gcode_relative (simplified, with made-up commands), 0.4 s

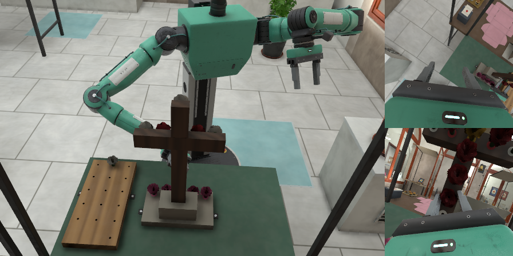R 638 -344 1027, 92 -11 37, -30 -82 50, 43. L 633 99 1303, 50 5 -87, 9 -100 0, 72. Base. Camera 1351 -564 1845, -72 26 -65, 31 95 4

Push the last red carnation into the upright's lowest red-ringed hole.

T1 G91 G1 X-7.0 Y2.8 Z-0.2
T2 G91 G1 X-0.2 Y-0.3 Z0.1
